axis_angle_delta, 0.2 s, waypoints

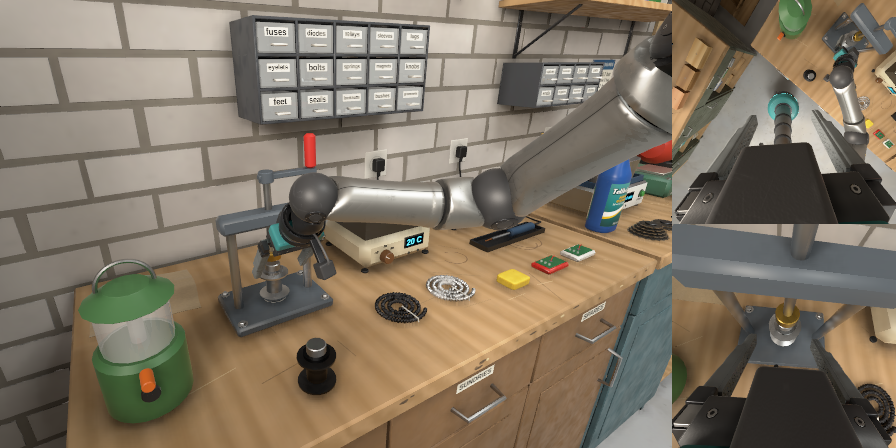R 519 -333 113, 45 -46 -77, -71 -71 1, 80. L 398 -43 525, 0 0 -100, 0 -100 0, 80. Camera 265 253 461, 23 -89 -39, -97 -24 0

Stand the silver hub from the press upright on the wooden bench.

right position: 0.7 -0.8 -0.5; rotation: 0.22 -0.40 0.89 0.5
left position: 0.0 0.0 0.0
